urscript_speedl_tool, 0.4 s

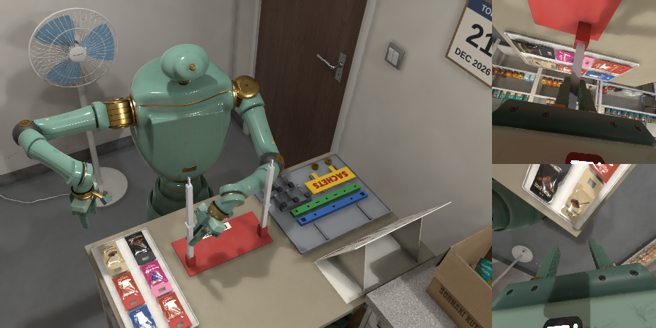R -431 1369 1097, 1 100 0, -16 0 -99, 55. L -91 1397 1044, -62 71 -35, 49 0 -87, 16. Base. Camera 1543, 5 70 71, 100 -7 0

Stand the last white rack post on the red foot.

speedl(in_tool([0.000, 0.000, 0.000, 0.00, 0.00, 0.00]), a=5) # right
rq_move(128) # right
speedl(in_tool([0.017, 0.000, 0.017, 0.00, 0.00, 0.00]), a=5) # left
rq_move(255) # left
set_base([0.000, 0.000, 0.000])
